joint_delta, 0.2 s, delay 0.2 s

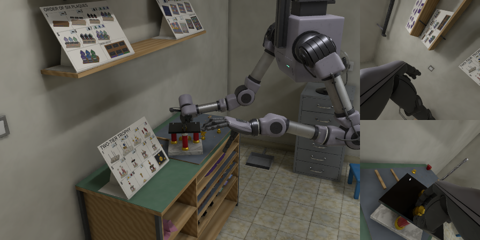R joints 22 2 59 -35 -84 98, 515 -391 180, 1 1 -100, -6 -100 -1, 18, tips 13 30 123, 22 63 125, 5 63 124, -11 40 60, -27 38 55. L joints -30 12 136 0 -20 0, 420 286 427, 76 4 -65, -65 20 -74, 96, tips 15 12 123, 26 -105 124, 5 -106 125, -16 -106 122, -40 -102 103. Torso joints 681. Base. Camera 565 1410 975, -1 -92 -38, -100 3 -4

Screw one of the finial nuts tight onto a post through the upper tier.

R574500387525424665502t501500500i500501500m500501500r500500501l500500501 L497503501497502506500 B500500500
